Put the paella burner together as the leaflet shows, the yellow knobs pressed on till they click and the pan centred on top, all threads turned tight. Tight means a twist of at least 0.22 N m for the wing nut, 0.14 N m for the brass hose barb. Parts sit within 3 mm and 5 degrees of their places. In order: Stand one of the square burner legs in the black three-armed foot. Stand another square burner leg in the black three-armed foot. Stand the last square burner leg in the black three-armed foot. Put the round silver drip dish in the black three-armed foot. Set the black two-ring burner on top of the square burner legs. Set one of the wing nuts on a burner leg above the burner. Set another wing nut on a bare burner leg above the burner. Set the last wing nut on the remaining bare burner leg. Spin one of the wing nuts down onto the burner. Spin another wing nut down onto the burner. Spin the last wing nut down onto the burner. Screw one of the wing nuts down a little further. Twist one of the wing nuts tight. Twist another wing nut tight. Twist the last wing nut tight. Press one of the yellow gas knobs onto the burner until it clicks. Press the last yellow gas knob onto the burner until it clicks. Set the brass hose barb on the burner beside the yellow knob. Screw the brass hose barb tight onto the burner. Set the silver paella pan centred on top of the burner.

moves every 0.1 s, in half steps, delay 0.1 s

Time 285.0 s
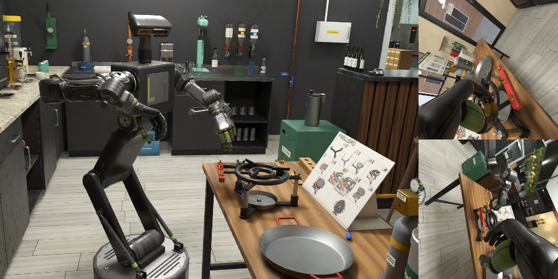C516 R455607603537591480563491577027t515526625i521568626m504568625r487569622l473570609e360573627 L522632660535594500483506598023t515472624i524435625m506433625r490457556l478458551e519616753

L485534487t502477492i498511496m500512495
L497524500t503476491i498512496
Lt502477493i498511497
Lm499511496
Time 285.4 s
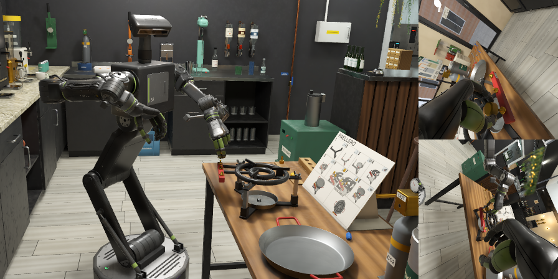C516 R455607603537591480563491577027t515526625i521568626m504568625r487569622l473570609e360573627 L518637655534594499487505599023t514472624i524435625m507433625r490457556l478458551e516617750

L499498502
hold
L498504506496500505500
L496510510492500509500
